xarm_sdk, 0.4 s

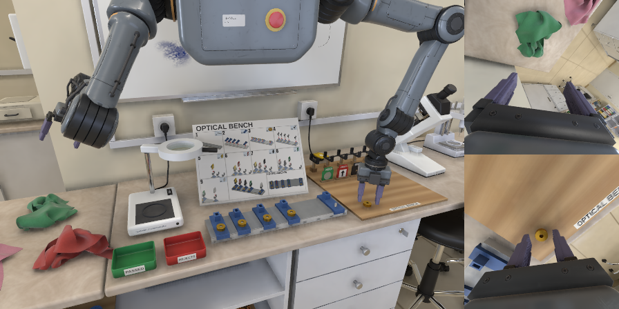R -9 -437 41, 0 0 -100, -47 -88 0, 44. L 191 592 257, 0 57 -82, -48 72 50, 94. Base. Camera -766 142 562, 91 -13 -39, -14 -99 -2
right.set_servo_cartesian([-8.8, -437.1, 40.9, -179.9, 0.2, -28.4])
right.set_gripper_position(399)
left.set_servo_cartesian([190.8, 591.9, 256.8, 148.7, 15.7, -156.0])
left.set_gripper_position(850)
base.move(0.0, 0.0, 0.0)

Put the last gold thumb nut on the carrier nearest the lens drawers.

right.set_servo_cartesian([-8.5, -436.8, 25.7, -179.9, 0.2, -28.4])
left.set_servo_cartesian([190.8, 591.8, 256.8, 148.7, 15.7, -156.0])
base.move(-0.1, 0.1, 0.0)
